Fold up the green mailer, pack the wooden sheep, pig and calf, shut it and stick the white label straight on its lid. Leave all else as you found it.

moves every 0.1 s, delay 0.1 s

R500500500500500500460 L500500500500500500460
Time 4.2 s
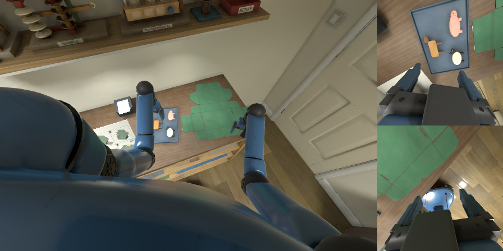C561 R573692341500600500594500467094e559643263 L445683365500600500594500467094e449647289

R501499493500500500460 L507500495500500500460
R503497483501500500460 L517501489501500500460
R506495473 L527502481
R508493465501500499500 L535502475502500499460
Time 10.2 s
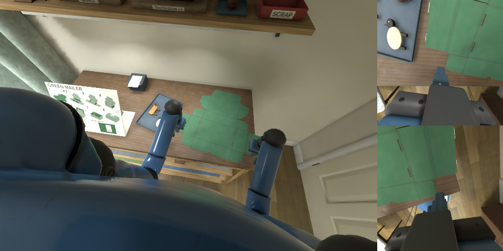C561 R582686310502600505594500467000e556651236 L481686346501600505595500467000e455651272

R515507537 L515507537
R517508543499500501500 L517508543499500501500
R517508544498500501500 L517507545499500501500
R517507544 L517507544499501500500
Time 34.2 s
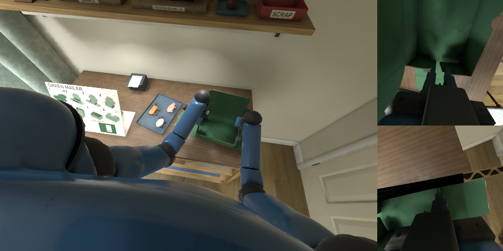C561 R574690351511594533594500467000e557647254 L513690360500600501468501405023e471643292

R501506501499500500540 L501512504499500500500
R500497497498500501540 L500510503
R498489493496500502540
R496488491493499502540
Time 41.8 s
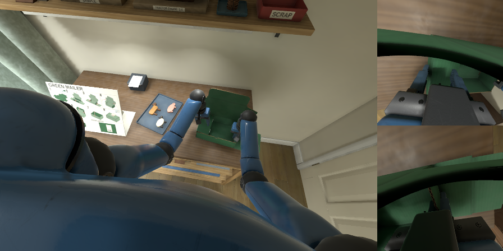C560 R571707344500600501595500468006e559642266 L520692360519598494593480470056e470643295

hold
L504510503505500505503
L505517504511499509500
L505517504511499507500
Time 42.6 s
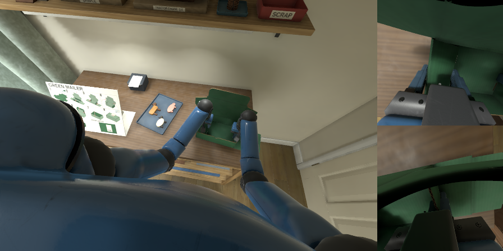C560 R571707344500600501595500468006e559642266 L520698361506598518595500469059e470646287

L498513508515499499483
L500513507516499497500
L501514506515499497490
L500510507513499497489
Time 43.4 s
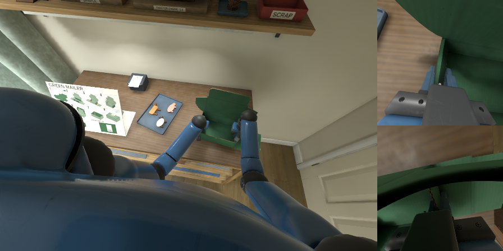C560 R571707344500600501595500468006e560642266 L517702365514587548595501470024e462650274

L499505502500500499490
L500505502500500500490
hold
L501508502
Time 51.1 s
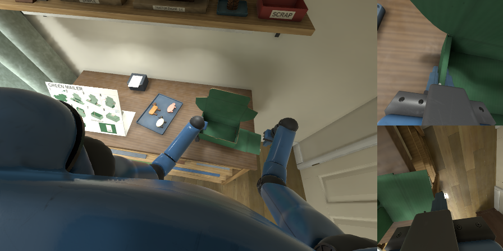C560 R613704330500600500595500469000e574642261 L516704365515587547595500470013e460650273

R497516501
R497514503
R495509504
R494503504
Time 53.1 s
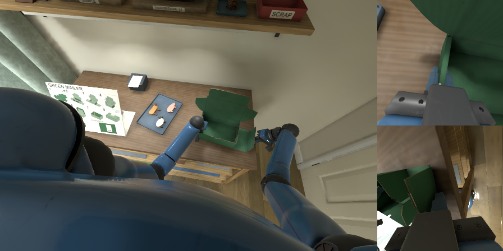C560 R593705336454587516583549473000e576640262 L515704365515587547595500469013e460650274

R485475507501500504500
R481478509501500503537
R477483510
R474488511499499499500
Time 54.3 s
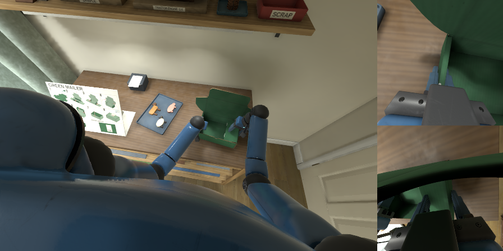C560 R565692345482598507593519470056e561643264 L516704365515587547595500470013e461650274

hold
R499510504501500493503
R500517505503500486500
R500517505505500488500
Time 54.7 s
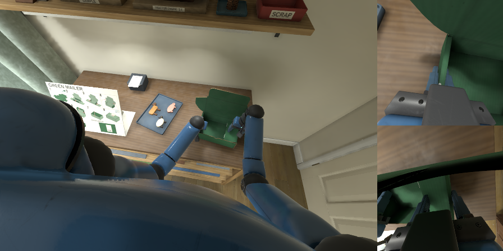C560 R565694346494599508595509470055e558644263 L516704365515587547595500469013e460650274

R501514505506501492500
R504512504507501493494
R505512504508501494489
R506512504510501493500
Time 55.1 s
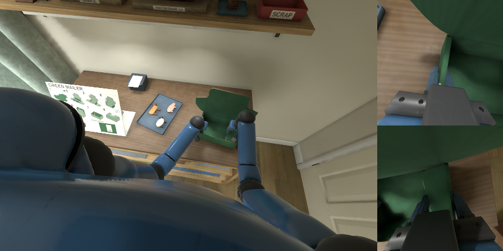C560 R566699346506598519595501469055e556646257 L516704365515587547595500469013e460650274

R507512505513501492487
R506513506515501492500
R505513505514501493490
R506508504512501495489
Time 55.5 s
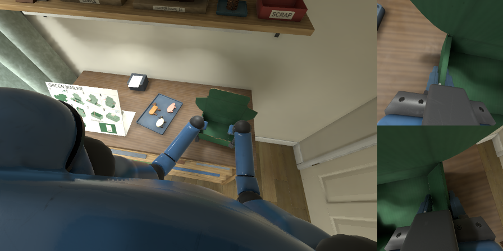C560 R569702348517591538595496468037e554649246 L516704365515587547595500470013e460650274

R504507503509500497490
R504504503506500499490
R503504502503500500490
R504503501501500501490
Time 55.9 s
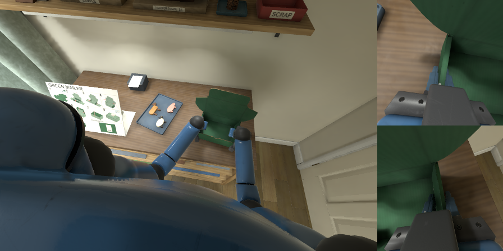C560 R571702348517586547595498469024e554651241 L516704365515587547595500469013e460650274

R504503501501500502490
R504503501500500501490
R503502501500500499491
hold
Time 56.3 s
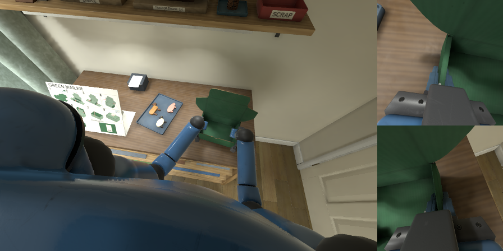C560 R571702347514586548595501470016e554651240 L516704365515587547595500469013e460650274

hold
hold
R501503502499500500500
R501506502499500500490
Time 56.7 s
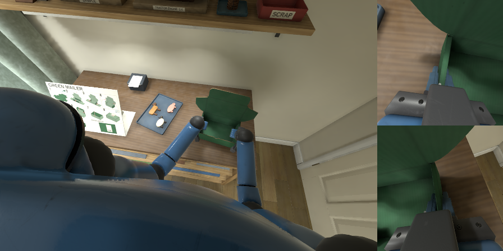C560 R572702347515586549595500469015e554651240 L516704365515587547595500469013e460650274

R501511502
R501515502
R501519502
R501523502
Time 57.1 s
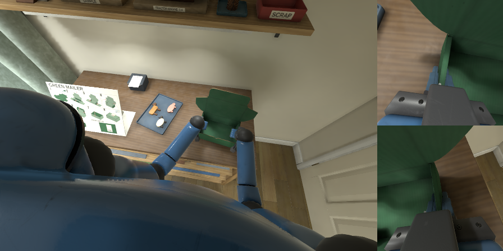C560 R572703348515586549595500469013e555651241 L516705366515587547595500469013e461650275

R501527502
R501528502
R501528502
hold
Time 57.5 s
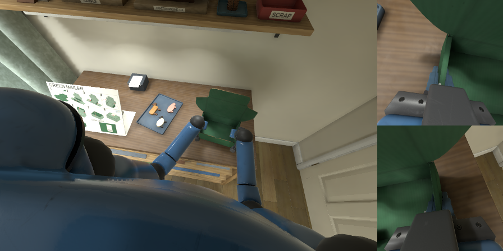C560 R572704349516586549595500469013e555651242 L516705366515587547595500469013e462650276

hold
hold
hold
hold
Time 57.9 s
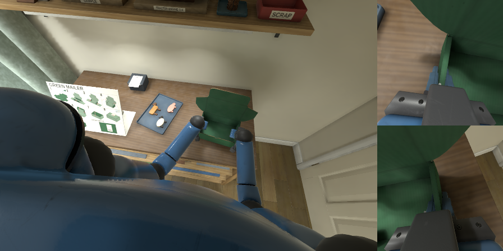C560 R572704348516586548595500469013e555651242 L516704366515587547595500469013e461650276

hold
hold
R500524502499499501527 L501512503501500499527
hold
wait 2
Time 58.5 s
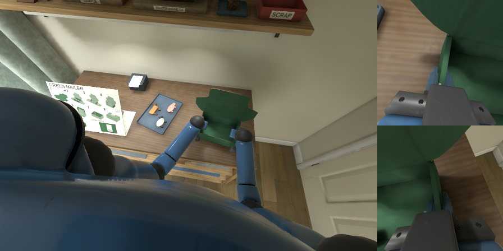C560 R572705348515587547595500469024e555650242 L516704366515587546595500469026e461650275

hold
hold
R502514503501501499500 L500500502499499501500
R502500503499501500500 L500478500493499503500
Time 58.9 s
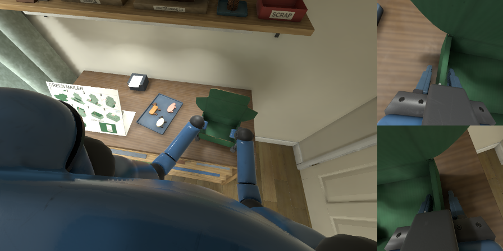C560 R572705348514588546595500470040e555650243 L517705366516587546595499469040e461650275

R501486503498500501500 L501457500490500504500
R501473503497500501500 L499449498487500504500
R499463498494500502500 L491456497488500504535
R498455496490500503500 L479470498492502503500
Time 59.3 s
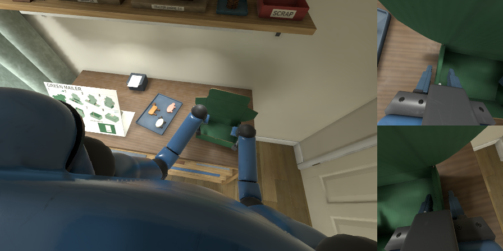C561 R571697345512592538595500470040e554649244 L515687362510595530595500469040e465648281

R502456497492496503524 L465484501494503503500
R509463500500488503500 L454495504494504503500
R516472501507481503500 L449500505493504503500
R520477501511476503500 L448501504493504503500
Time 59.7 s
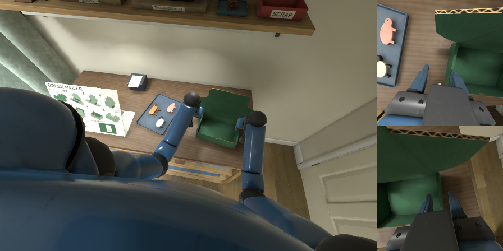C561 R574679345503594535598503481054e558648249 L499681363507598520594500465070e461648283

R521479500512474504500 L447500503494504503500
R521480500513473504500 L447500502494504503500
R521480500513473503500 L448502503494504503500
R521480500513473503500 L450506504494504503500
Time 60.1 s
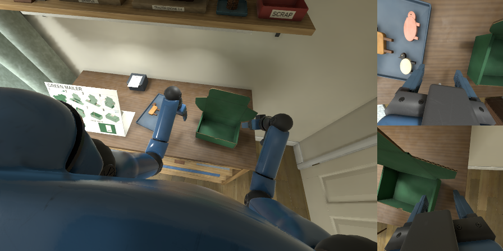C561 R581671346484587547598509517064e562648248 L479681365505599511591500459075e457648285

R521479500513473504500 L456510503494503503500
R521480498512473504500 L466514502496502503500
R521480497512473503500 L473518502498502502500
R521479497513473503500 L477522501498501502500
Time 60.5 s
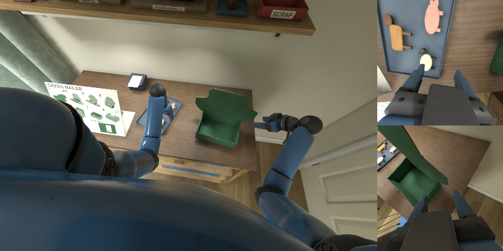C561 R592661345456574551580506560064e575643254 L458686365502600502589500455075e452647287

R518481497512476503500 L481521501498501501500
R514486497509482503500 L486518501499501501500
R509491498505489502500 L490512501
R504496499502495500500
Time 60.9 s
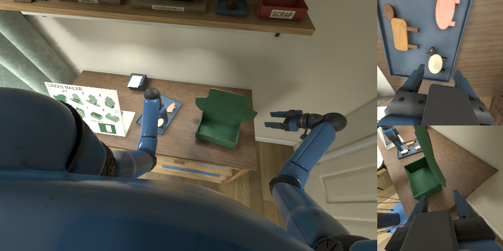C561 R599654344438564545558498582064e584638260 L451694366500600500588500453075e450647287

L499501500
hold
hold
hold
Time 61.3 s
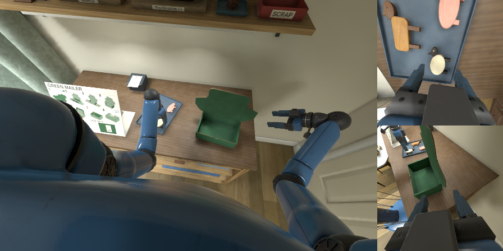C561 R600653344436563544554497584064e586637261 L450696366500600500588500453075e450647287

hold
hold
R499500499
R498499498 L499499499
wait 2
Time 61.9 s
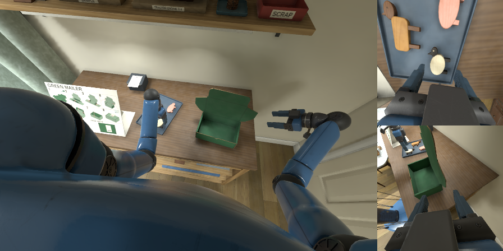C561 R599653343436564544554497584064e585637260 L450695366500600500588500453075e450648287

hold
L499511500500499500492
L499522500
L499523499499499500500
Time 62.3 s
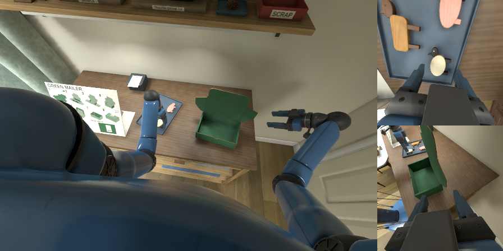C561 R599653343436564544554497584064e585637260 L450699366500600500589500454075e450648287

L499519499
L500513500
L500507500
hold
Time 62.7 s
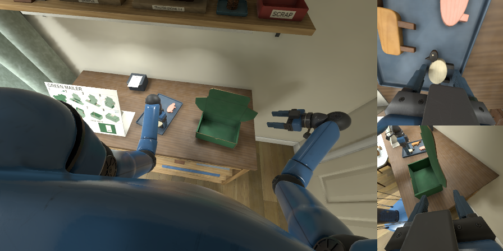C561 R599653343436564544554497584064e585637260 L450706366500600499589500455067e450648286

L500500500
L500500500501500500460
L500500500501500500460
L500500500500500500460
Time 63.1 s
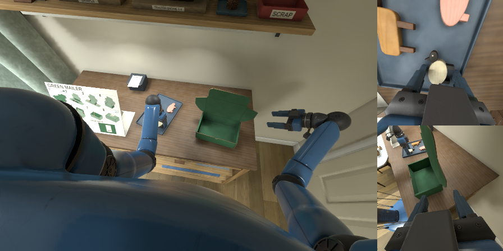C561 R599653343436564544554497584064e585637260 L449706366500600500589500454067e450648286

hold
L500500500500500500460
L500499500500500500460
L500499499500500500490
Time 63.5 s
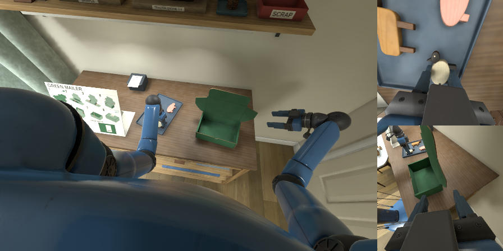C561 R599653343436564544554497584064e585637260 L450706366500600500589500455042e450648286

L500500500500500500490
L500500500500500500490
hold
hold
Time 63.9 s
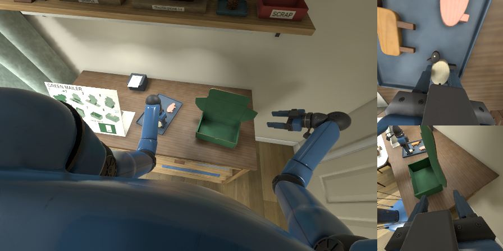C561 R599653343436564544554497584064e585637260 L450706366500600500589500454042e450648286

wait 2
L502484499500501500500
L507468498501503500500
L516459497503507500500
L526456495504512500500
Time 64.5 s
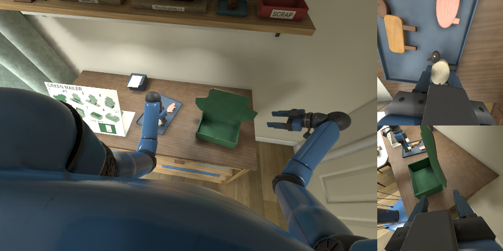C561 R599653343436564544554497584064e585637260 L452697366500600501587501452042e451648286

L536461492503516500500
L543470491502518500500
L549483491501520500500
L553493491499521500500
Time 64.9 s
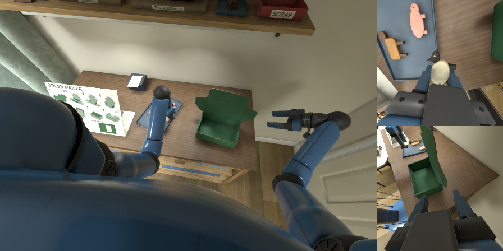C561 R599653343436564544554497584064e585637261 L471682362500600506570504429042e455648284

L554498491499520500500
L554500490499520500500
L555500489499521500500
L555499490499521500500
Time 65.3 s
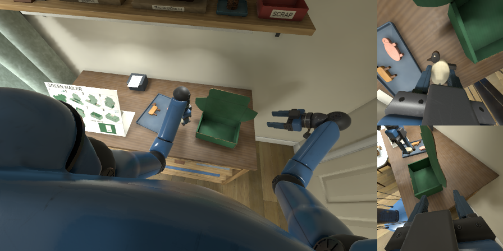C561 R599653343436564544554497584064e585637260 L495681358501600504545503411042e463647286

L554500490499520501500
L554500490499520501500
L554500490499521500500
L554499490499521500500
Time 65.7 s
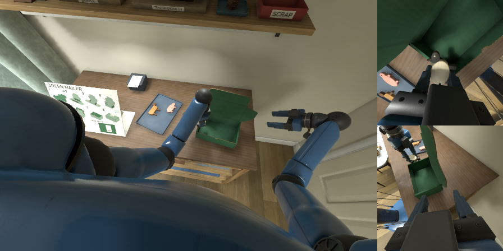C561 R599653343436564544554497584064e585637260 L516681354500600503519502402042e470644289

L554499490499520500500
L554500490499520500500
L552504490499520500500
L548510491499519500500
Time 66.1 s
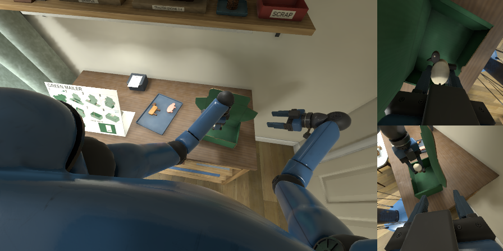C561 R599653343436564544554497584064e585637260 L540682350500600501487501401042e483639293

L532527494499513500500
L514543497500507499500
L503546499500503499500
R499499500 L499538500500501499500
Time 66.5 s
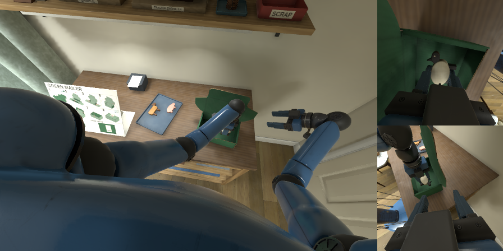C561 R599653343436564544554497584064e585637260 L552698347499600499470499405042e492633296

L499528501
L499519500501500500500
L499509500
hold
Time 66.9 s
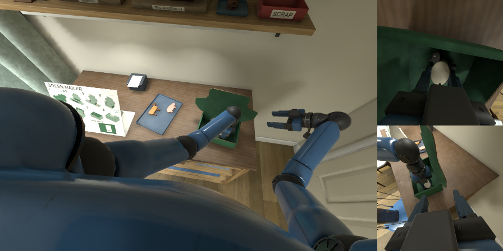C561 R599653343436564544554497584064e585637260 L552707347500600500469500405042e493632296

hold
hold
hold
L500500500500500500524
hold
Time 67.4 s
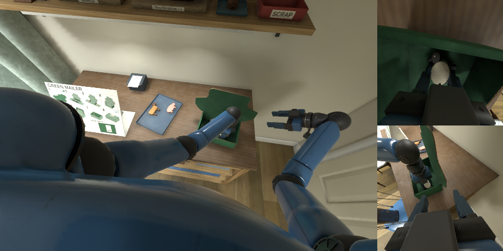C561 R599653343436564544554497584064e585637260 L552707348500600500469500405042e493632296

hold
hold
hold
hold
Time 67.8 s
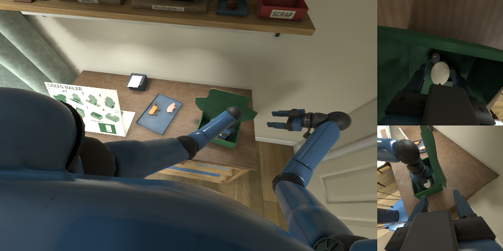C561 R599653343436563544554497584064e585637260 L552707348499600500469500405066e493632296

L500496500
L500481500
L500465499500499500500
L499453500500498500500
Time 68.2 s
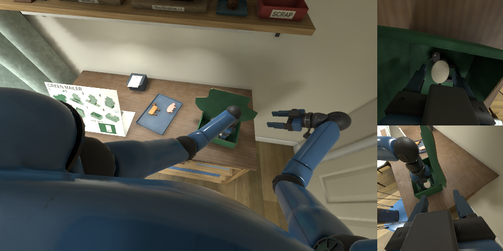C561 R599653343436564544554497584064e585637260 L552703348500600500469500405066e492633296

L495450501500496500503
L480461504500490500500
L463477508500484499500
L452489511500480499500
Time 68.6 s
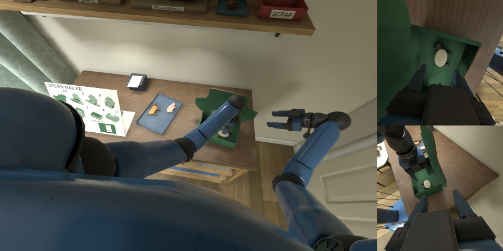C561 R599653343436563544554497584064e585637261 L546683349500600501480501402069e486637294

L447497511501478499500
L446500511501478499500
L447500511501478499500
L447500512501478500500
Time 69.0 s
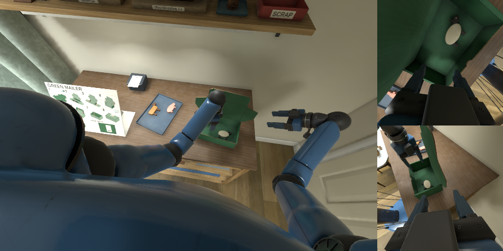C561 R599653343436563544554497584064e585637260 L523681354502600503513502401069e473643290

L447500512501478500500
L447500512501478499500
L448500514501478499500
L451500520500479500500
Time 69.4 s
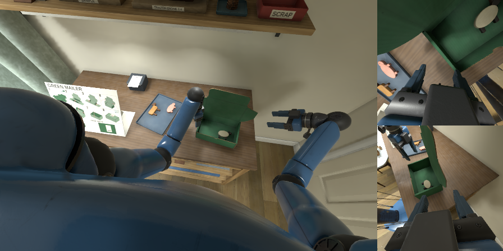C561 R599653343436563544554497584064e585637260 L500681359503600505545503411069e463646287

L455500527499480500500
L463500536498482501500
L471501544498484501500
L478502547498486501500
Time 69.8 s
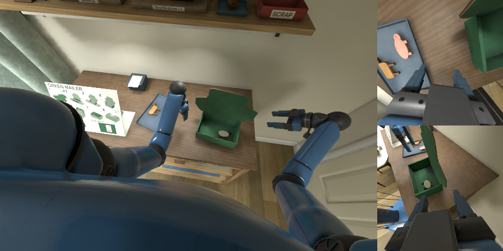C561 R599653343436563544554497584064e585637261 L483681370502600504567501426069e461644294

L481505546497487501500
L483509537498488501500
L484514526500489501500
L483520518500490500500
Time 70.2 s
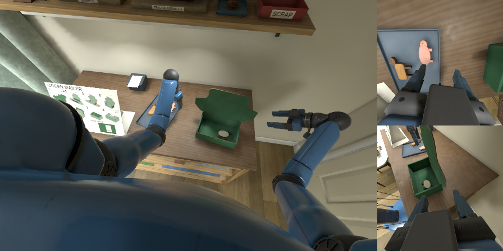C561 R599653343436564544554497584064e585637260 L474684388500600499581499441069e459635310

L484522513500491500500
L486520509501492500500
L489516506501494500500
L494509503
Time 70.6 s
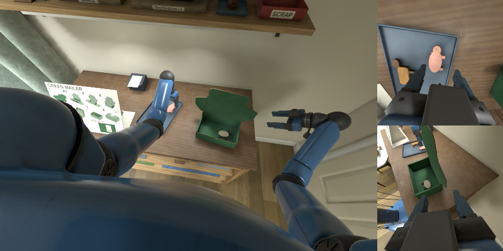C561 R599653343436564544554497584064e585637260 L467693395500600499588499453069e457632316

hold
L500499500
hold
hold
L500510500500499500491
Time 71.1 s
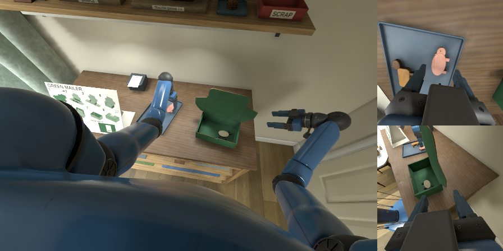C561 R599653343436563544554497584064e585637261 L465695396500600500589500455069e456631317

L500521501
L500523501
L500519500
L500513500501500501500
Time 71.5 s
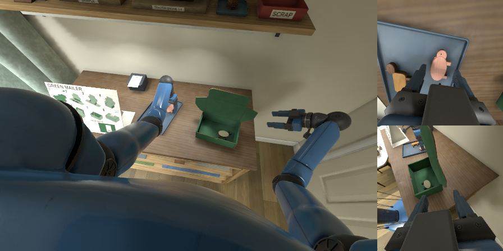C561 R599653343436564544554497584064e585637260 L465702396500600499590499456061e457630318

L500506500
hold
hold
L499500500500500500460
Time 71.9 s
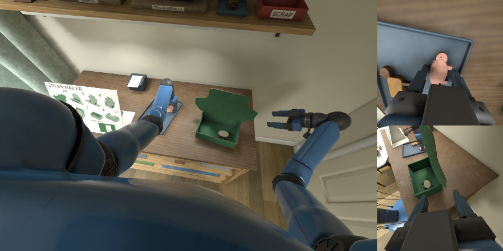C561 R599653343436563544554497584064e585637261 L465706396499600500590501456060e457630318

L500500500500500500460
L500500500500500500460
hold
L500499500500500500460
